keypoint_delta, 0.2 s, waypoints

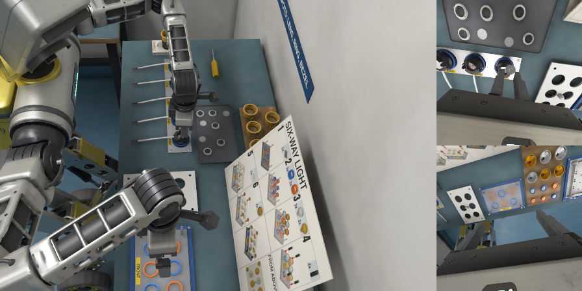R -50 770 287, 0 100 0, 11 0 -99, 110. L -29 1003 728, 0 100 0, 1 0 -100, 20. Base. Camera 1081, 6 83 56, 100 -7 0

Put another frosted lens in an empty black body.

R500500500 L472511509503500504497500495
